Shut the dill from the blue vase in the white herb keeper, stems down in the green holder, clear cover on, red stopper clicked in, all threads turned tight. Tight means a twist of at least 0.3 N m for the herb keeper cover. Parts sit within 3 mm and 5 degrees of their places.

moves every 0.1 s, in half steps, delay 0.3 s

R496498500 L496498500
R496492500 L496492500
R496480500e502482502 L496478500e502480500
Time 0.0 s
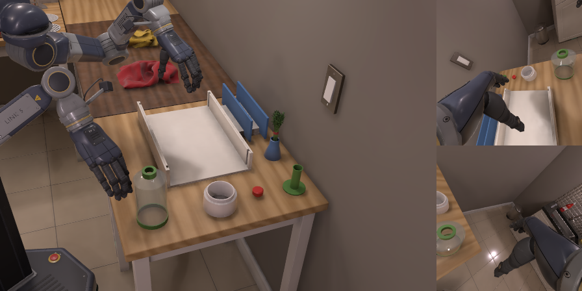C538 R444675437500600500577500436096t515488623i521606624m504606625r487607622l472604602e371651402 L476662528500600500423500564096t515512623i521394624m504394625r487393622l472396602e419665585

R498464500e500466502 L496464500e502466498
R498456500e500456502 L496456500e500458498
R496460500e500458500 L496458500e500460498
R496472500e500470500 L498470500e498470500
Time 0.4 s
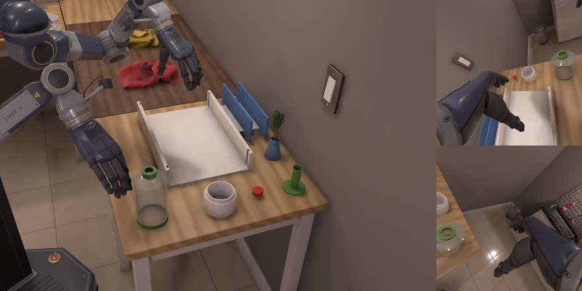C538 R445670437500600500577500436096t515488623i521606624m504606625r487607622l472604602e372647402 L476657528500600500423500564096t515512623i521394624m504394625r487393622l472396602e420661585

R496488500
hold
L496498500
hold
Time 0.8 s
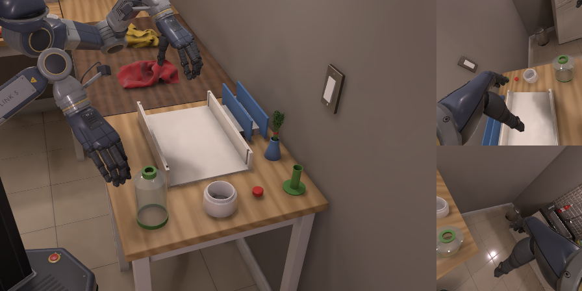C538 R444664437500600500577500436096t515488623i521606624m504606625r487607622l472604602e371641402 L476651528500600500423500564096t515512623i521394624m504394625r487393622l472396602e419654585

R496496500
B501500501
B508504510
B520509526
B532515542
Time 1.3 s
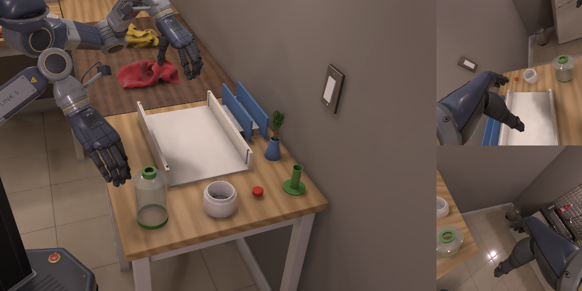C538 R444664437500600500577500436096t515488623i521606624m504606625r487607622l472604602e372641402 L476651528500600500423500564096t515512623i521394624m504394625r487393622l472396602e419654585

B540519553
B544522558
B544522558
B539519552
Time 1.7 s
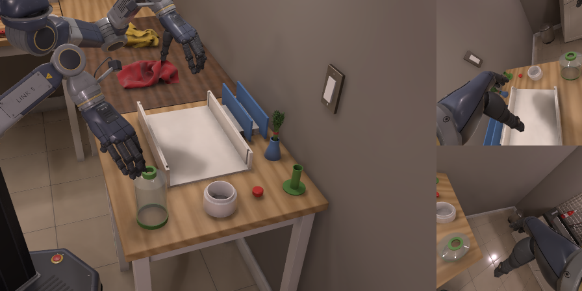C538 R459664445500600500583500444096t515488623i521606624m504606625r487607622l472604602e396641404 L482651538500600500417500556096t515512623i521394624m504394625r487393622l472396602e422654591

B529514540
B517509524
L486492495
hold
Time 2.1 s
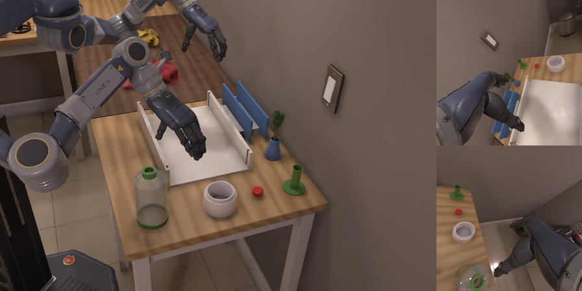C538 R488665464499600500591501458096t515488623i521606624m504606625r487607622l472604602e428640411 L496652559499600500409499542096t515512623i521394624m504394625r487393622l472396602e425654601

hold
hold
hold
hold
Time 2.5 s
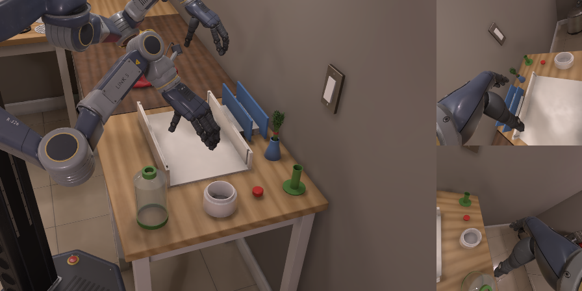C538 R490664467500600500592500461096t515488623i521606624m504606625r487607622l472604602e430641412 L495651563500600500408500540096t515512623i521394624m504394625r487393622l472396602e425654602

hold
hold
hold
hold
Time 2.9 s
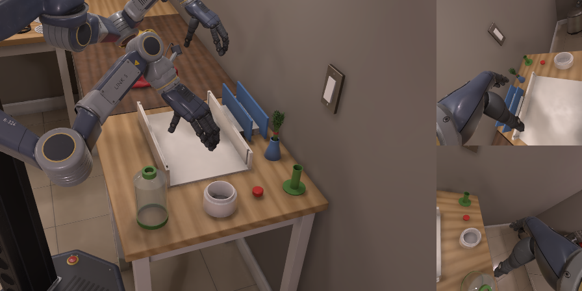C538 R491665467499600500592500461096t515488623i521606624m504606625r487607622l472604602e431641413 L496652563500600500408500540096t515512623i521394624m504394625r487393622l472396602e425654602

hold
Li499500500m500513500r500505501
Li497500500m500539491r500528499l501515506
Li495500500m501556468r501560477l505546502
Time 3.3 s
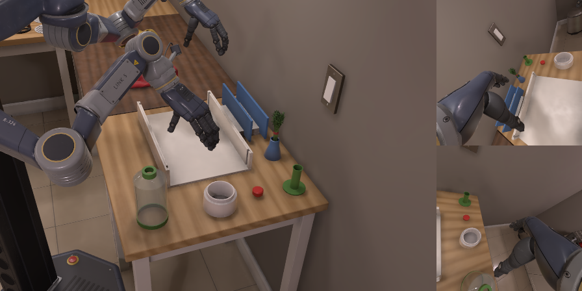C538 R491664467500600500592500460096t515488623i521606624m504606625r487607622l472604602e431641413 L496651563500600500408500540096t515512623i521394624m504394625r487393622l472396602e425654602

Li495500500m502544454r502557452l507562477
Lm502520462r505531449l506545454
Lr501506470l504516459
Lm500501494r500500490l501500482
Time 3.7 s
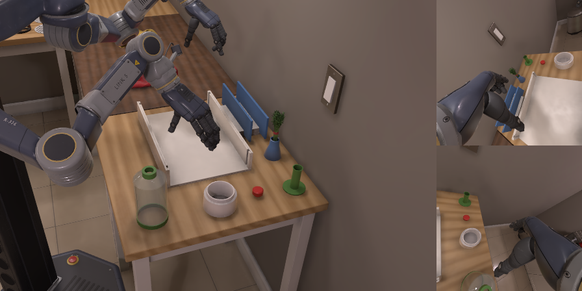C538 R491664467500600500592500461096t515488623i521606624m504606625r487607622l472604602e431641413 L496651563500600500408500540077t515512623i517395624m505446603r486444609l473432608e425654602

Ll501500496
Lr500500499l501500498
hold
hold
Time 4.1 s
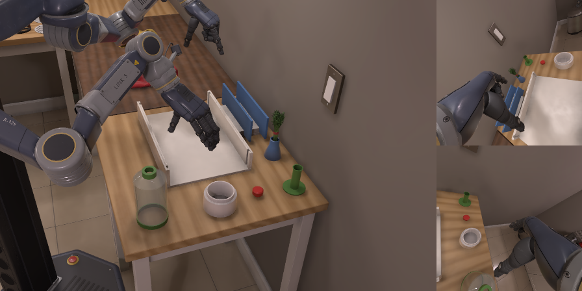C538 R491664467500600500592500461096t515488623i521606624m504606625r487607622l472604602e431641413 L496651563500600500408500540072t515512623i515395624m506456575r490460567l479462562e425654602

hold
Ll500499499
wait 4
R502516494508496499500 L511498483496494498500t500496501i500510502
R509538487520492495500 L527498464492484497500t500488502i500518502
R518562477532490494500 L544502443488476497500t500489501
R524580472541486491500 L559504428484470495500t500488500i500511500
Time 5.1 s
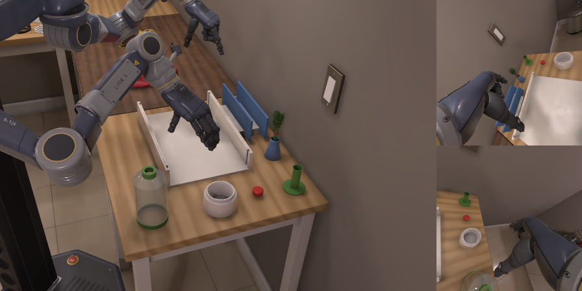C538 R491665467500600501592500461096t515488623i521606624m504606625r487607622l472604602e430642412 L496651563500600499408500539071t515512623i515395624m506457575r490460566l479461560e426654601

R526590470547484489500e427596449 L565512424480466493500t500490500i500510500e550508471
R526592472549482489500 L567522429480464493500t500489500i500510500e544516469
R526592474549482489500 L565534434480464493500t500489500i500504500e543524463
R528594474549484489500 L565546438480464493500t500497500i500504500e537532459
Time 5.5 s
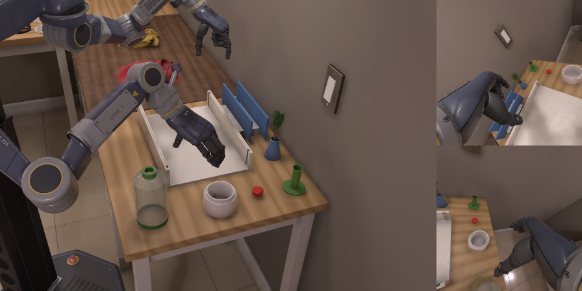C538 R496679463503597526595505470096t515488623i521606624m504606625r487607622l472604602e418660401 L508652549504599489402506520047t515497625i515415626m506457575r490460566l479461560e436655596

R530596474549484489500 L564556444480464493500t501482498i502521496m500500498r500499498l500500498e531538454
R530596472547484489500 L562562448480464493500t500497500i500501500m501500500r500500499l500501500e525542454
R528588472543486489500 L555564456482466493500t500496500i500500499l500501500
R524578476539488491500 L549562463484470495500t499505500i499490501m500500501r500500501l500500501
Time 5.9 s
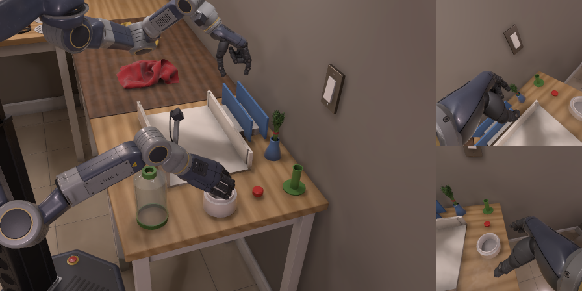C538 R502699459503581559599506486096t515488623i521606624m504606625r487607622l472604602e404677400 L523661535512596477401511493032t515487625i515423626m506457574r490460566l479461560e445661588

R519566481533490492500 L549562463484470495500
R513552487526492494500 L553568460482466493500
R509532493516496495500 L557572456482464493500t500501500e518532441
L559574454482464493500e522524439
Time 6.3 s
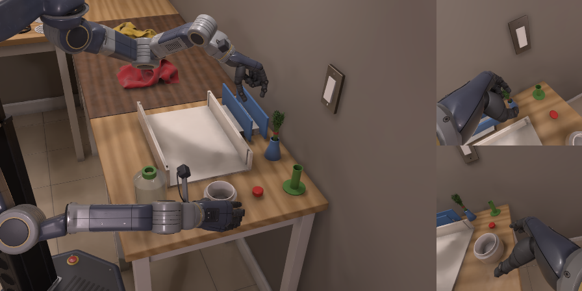C538 R508717455500559581600503498096t515488623i521606624m504606625r487607622l472604602e405682409 L536674525522592469406512468026t515482624i515425625m506457574r490460566l478461560e448670578

L557572454480464493500e525520436
L557572456480464493500e527516432
L557572456480464493500e529506428
L557572456480464495500
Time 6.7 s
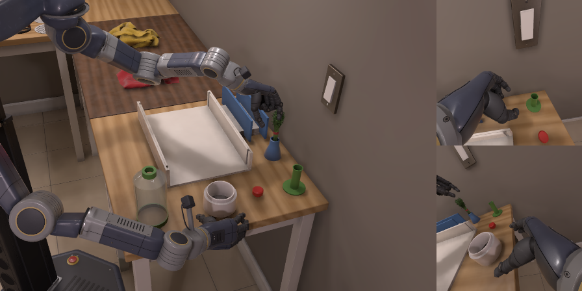C538 R511723454499550587600500501096t515488623i521606624m504606625r487607622l472604602e409681413 L550690515535586464418509443029t515484624i515423625m506457574r490460566l478461560e453676565

L547560463484470495500
L532542474490478495500
L519524485494486498500
L508508495496492498500
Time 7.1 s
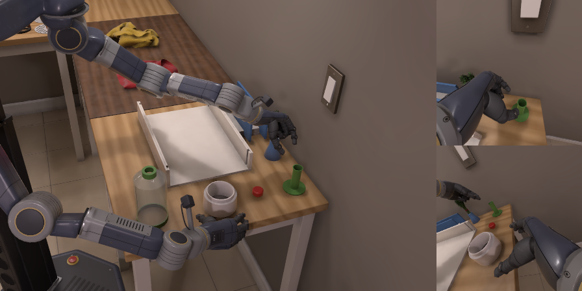C538 R510723454500550586600500500096t515488623i521606624m504606625r487607622l472604602e409680413 L563705505548579462436502423029t515484624i515423625m506457574r490460566l478461560e459676550

L502502500
L498500500
hold
hold
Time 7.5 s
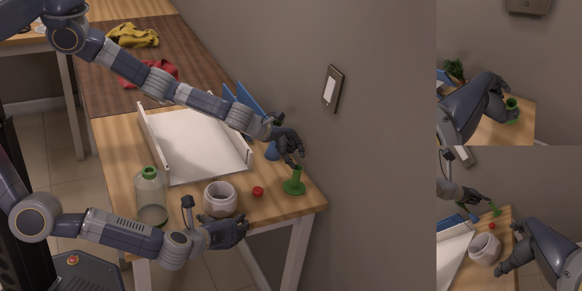C538 R510723454500550586600500500096t515488623i521606624m504606625r487607622l472604602e409680412 L567710502553577464443500418029t515484624i515423625m506457574r490460566l478461560e460675545

R496498500
hold
hold
R494496500 L494496502
R492496499
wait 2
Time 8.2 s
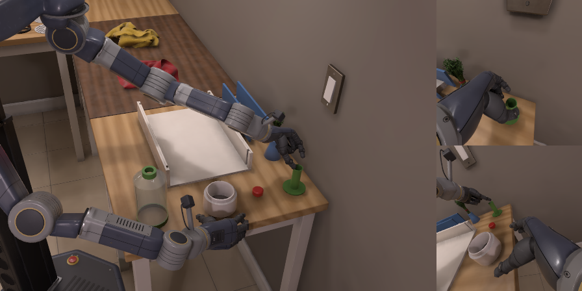C538 R510723454499550586600500501096t515488623i521606624m504606625r487607622l472604602e409681412 L567710502553577464443500418029t515484624i515423625m506457574r490460566l478461560e460675545

hold
L498518500
L498540498t500496500i500504500
L498548498t500495500i500505500
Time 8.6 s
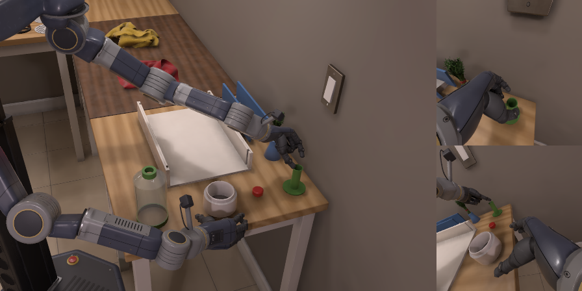C538 R510722453500550586600500500096t515488623i521606624m504606625r487607622l472604602e408681412 L567710503553577464443500418029t515484624i515423625m506457574r490460566l478461560e460676545

L498542500t500495500i500505500
L498526500t500496500i500505500
Lt500496500i500505500
Lt500496500i500505500
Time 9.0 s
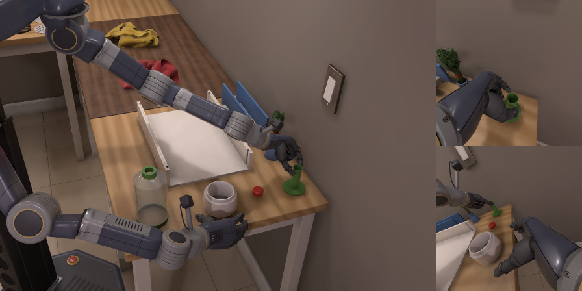C538 R510722454499550586600500500096t515488623i521606624m504606625r487607622l472604602e408681412 L567719502553577464443500418022t515479624i515427625m506457574r490460566l478461560e459677543

Lt500496500i500505500
Lt500496500i500505500
Lt500496500i500505500
L496494500t499500500i500501500
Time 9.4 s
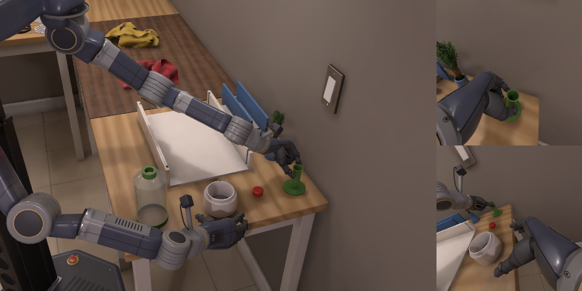C538 R510722454499550586600500500096t515488623i521606624m504606625r487607622l472604602e408681412 L567721502553577464443500418015t515475624i515433625m506457574r490460566l478461560e459677542

L496478500498506500500t500496499i500505499m500500499r500500499l501500499e505494512
L492460499498512500500t501493498i501507498m500500497r500500497l501500497
L470444492500520500500
L445438484500526500500t501492499i501508498m500500497r500500497l501500497
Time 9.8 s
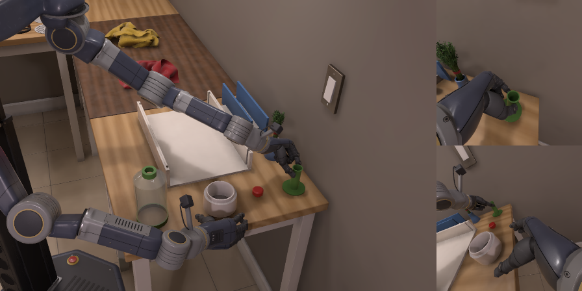C538 R510722453499550586600500500096t515488623i521606624m504606625r487607622l472604602e408681412 L567719502552577462442500419013t515474624i515435626m506457574r490460566l479461560e459677544

L429438477500530500500m500500497r500500497
L422442472500530500500m500500497r500500497l500500498e469516542
L418450470500530500500m500500497r500500497l500500498e469512538
R498498500 L416456470500532500500e468514534
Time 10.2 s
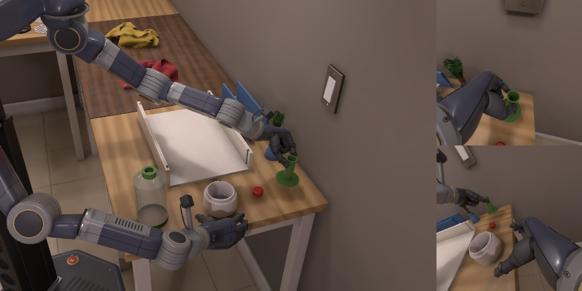C538 R510722454499550586600500501096t515488623i521606624m504606625r487607622l472604602e408681412 L557706499545576454428500430012t515473625i515436625m506457570r490460562l479461556e454681553

L410468470500532502500m500500497r500499498l500499498e464518528
L406478467500532502500e462520523
L406492465500532500500e457524519
L406506465500532500500m500499499r500499499l500499499e451526515
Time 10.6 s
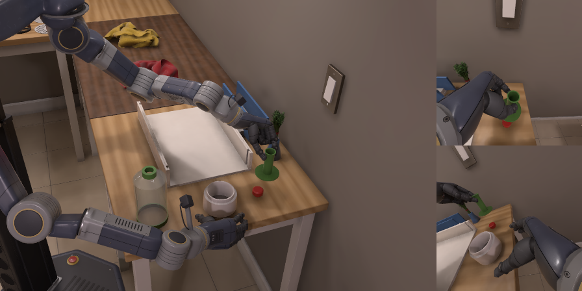C538 R510722454499550586600500501096t515488623i521606624m504606625r487607622l472604602e408681412 L539697493533577445415500448012t515473625i515436626m506456567r490460559l479461554e446684560

L408514465500532502500e447526510
L416518470500530502500e449522508
L441522480500522500500e461516507
L469522488498514500500e476510504
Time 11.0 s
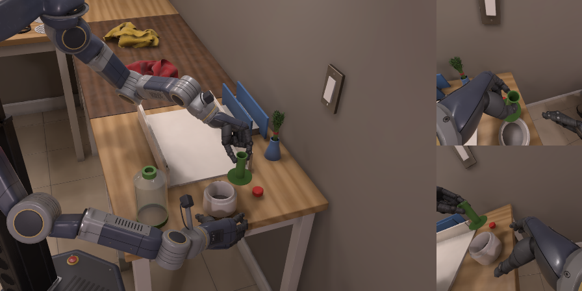C538 R510722454499550586600500501096t515488623i521606624m504606625r487607622l472604602e408681412 L516698484518577438404500472012t515473625i515436626m506456565r490458558l478459552e435690563

L484516495e488504503
L492510497500504500500e496500502
hold
hold
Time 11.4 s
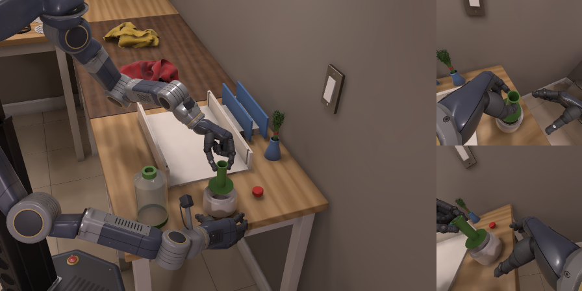C538 R510722454499550586600500500096t515488623i521606624m504606625r487607622l472604602e408681412 L510702482512576436402500481012t515473625i515436626m506455565r490458558l478459552e428693564

hold
L500508502
L500522502
L500530502
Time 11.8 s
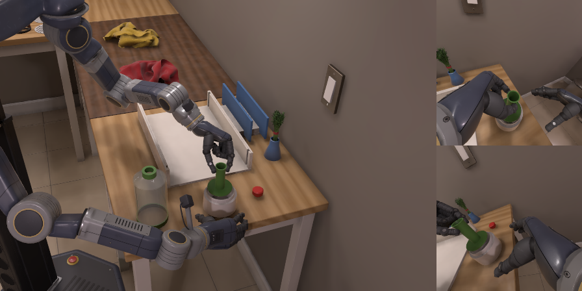C538 R510722454499550586600500500096t515488623i521606624m504606625r487607622l472604602e408681412 L510703482512576436402500482012t515473625i515436626m506455565r490458558l478459552e428693565

L498536502
L496548500
L496556500
L498544500e486506495
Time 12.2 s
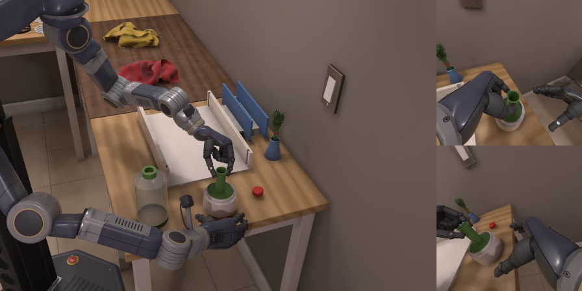C538 R510722454499550586600500500096t515488623i521606624m504606625r487607622l472604602e408681412 L510709482512576436402500482012t515473625i515436626m506455565r490458558l478459552e424695563

L498526502
L498512502
L496504500
L496502500500500502500
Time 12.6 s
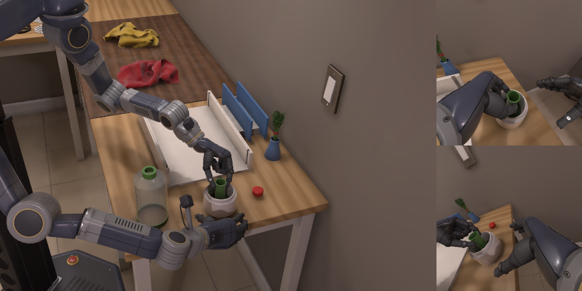C538 R510722454499550586600500500096t515488623i521606624m504606625r487607622l472604602e408681412 L510718482512576436402500482012t515473625i515436626m506455565r490458558l478459552e420697562

hold
hold
Lt500494499i501506499
Lt500498500i500502500
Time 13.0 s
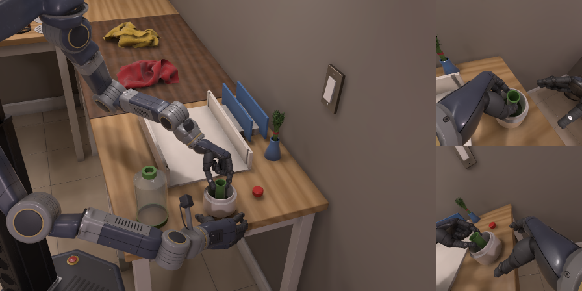C538 R510722454499550586600500500096t515488623i521606624m504606625r487607622l472604602e408681412 L510719482512576436402500482012t516473625i515436626m506455565r490458558l478459552e420697562

Lt500501500i500499500
Lt500502500i500498500
Lt500503500i500497500
Lt500504500i500496500
Lt500507500i500492500m500501503r500500503l500501503
Lt500505499m500502504r500500504
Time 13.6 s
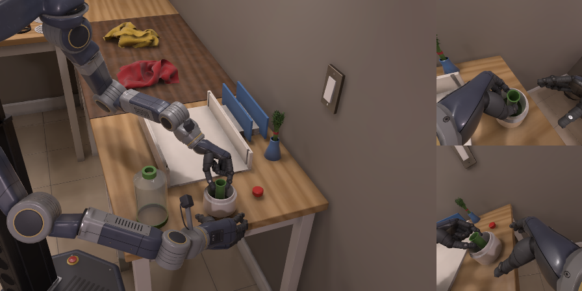C538 R510722454499550586600500500096t515488623i521606624m504606625r487607622l472604602e408681412 L510719482511576436402499482016t516475625i515433626m506455565r490458558l478459552e420697562

Lm500501507r500501503
Lm500500506r500500502l500500502
L498496502t500502500i500498499r500500502
L495484512t500503500i500497499m500499502l500500502
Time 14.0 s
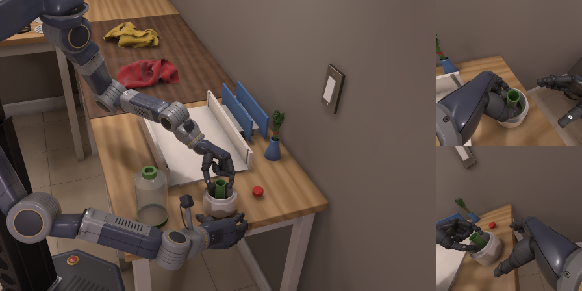C538 R510722454499550586600500500096t515488623i521606624m504606625r487607622l472604602e408681412 L510719482511576436402499482024t516481624i515426626m506457569r490459561l478460555e420697562

L494468526500498500500r499500502
L501460544498490498500r499500502l500500502
L512462561496478496500t500495500i500503500r500501503l501501503e476506500
L523476568496462494500i500504500l501501502e467516478
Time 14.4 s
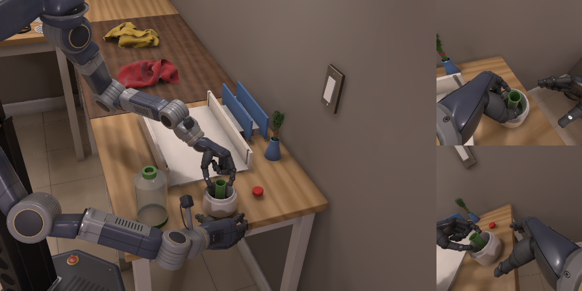C538 R510722454499550586600500500096t515488623i521606624m504606625r487607622l472604602e408681412 L510716485512576436402499481029t516483624i515423625m506456574r490459563l478460557e419696563

L533490569495452492500i500504500e465522455
L537498567493448491500e472520448
L537502569495446492500t500494499i501506499m500500498r500500497l500500498e483514455
L537502569495446492500t499500500i500501500m500500501r500500499l501500500e500508468
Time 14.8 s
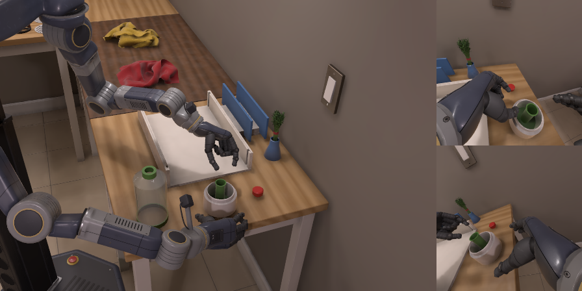C538 R510722454499550586600500500096t515488623i521606624m504606625r487607622l472604602e408681412 L516710499531573439410502457023t516479624i515426625m506456574r490460566l479461560e412700559

L537502569495446492500t500496500i500504500m500500499r500500499l500500499e519502485
L539500567495446492500t499503501i499498501m500500501r500500502l500500501e536496501
L539498567493446491500e550490508
L540498565493446491500e559486510
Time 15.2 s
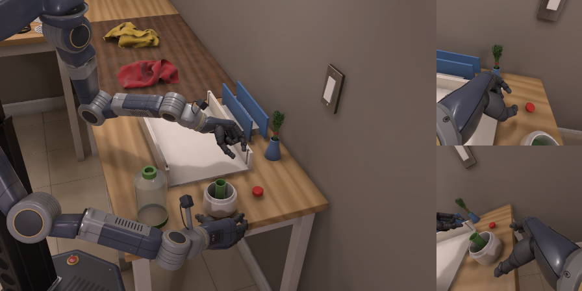C538 R510722454500550586600500500096t515488623i521606624m504606625r487607622l472604602e408681412 L525711515557568454434504425018t515476624i516430625m507456574r490460565l479461559e411702552

L540498565495446492500t500501500e568482509
L540498565495446492500e572476505
L538496561495450492500e572474501
L529496544494462494500
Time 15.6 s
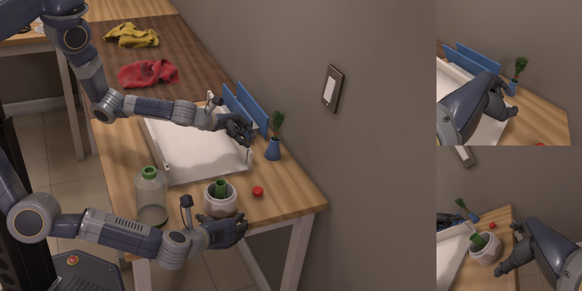C538 R510722454500550586600500500096t515488623i521606624m504606625r487607622l472604602e408681412 L535711530575562478469503405021t515479625i515428625m507456574r490460566l479461560e422699553

L518498527496476496500
L507498515498486498500
L499498508
L498498504
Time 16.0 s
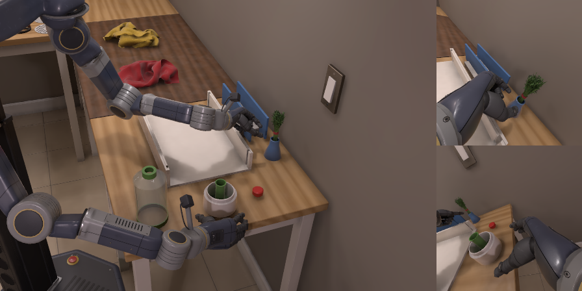C538 R510722454499550586600500500096t515488623i521606624m504606625r487607622l472604602e408681412 L543710541582558499499500400022t515479625i515428625m507456574r490460566l479461560e434695553

L498498500
hold
hold
L510502499
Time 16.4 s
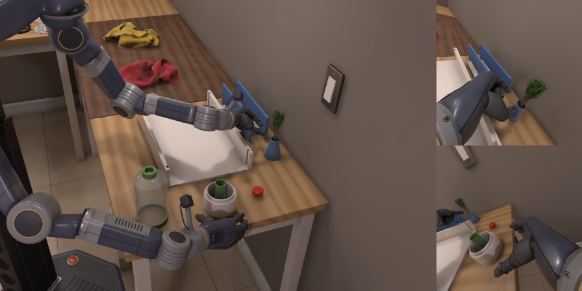C538 R510722454499550586600500500096t515488623i521606624m504606625r487607622l472604602e408681412 L543710542582558500500499400022t515479625i515428625m507456574r490460566l479461560e435694553

L524506500502498498500
L536510499
L540510499t500495500i500505500
L536510501t500494500
L526508500i500506500
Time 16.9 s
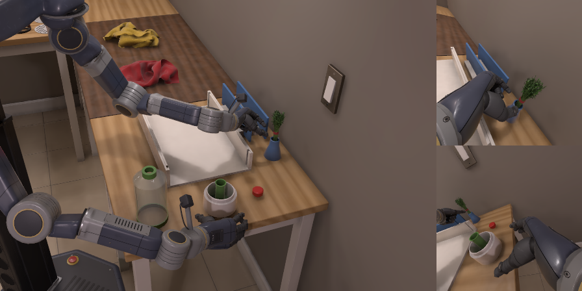C538 R510722454500550586600500500096t515488623i521606624m504606625r487607622l472604602e408681412 L548712542582557501501500400022t515479625i515428625m507456574r490460566l479461560e439692552

L512502499t500495500i500506500
Lt500495500i500506500
Lt500495500i500506500
Lt500495500i501506500
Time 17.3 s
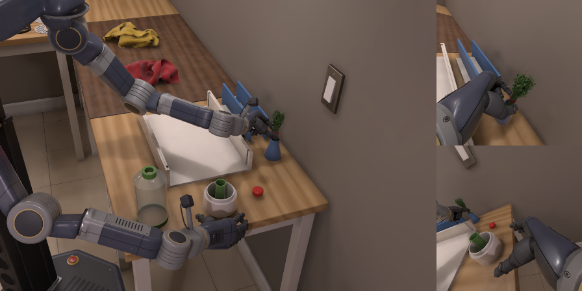C538 R510722454499550586600500500096t515488623i521606624m504606625r487607622l472604602e408681412 L555714542582557501501500400012t515472625i515435626m507456574r490460566l479461560e445689550

Lt500495500i501506500
Lt500496498i501505498r500500499
L498494500t500492497i501508497m500500497r500500497l500500498
L498474500i501507497l501500497
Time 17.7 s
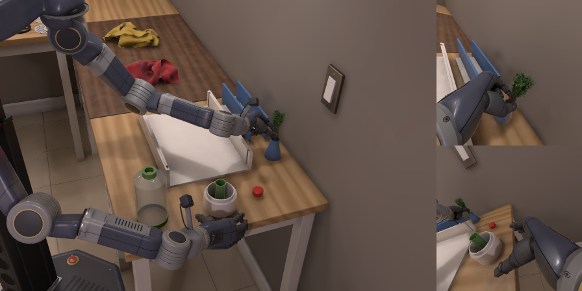C538 R510722454499550586600500500096t515488623i521606624m504606625r487607622l472604602e408681412 L555714542582557501501500400005t515468625i516440626m507456574r490460566l479461560e445689550

L498448500t501491498i501508498m500500497r500500497e511488509
L496420500m500500497r500500497l501499497e517482511
L496402500500502500500m500500497r500500497e519482511
L498412500500516500500e507490521
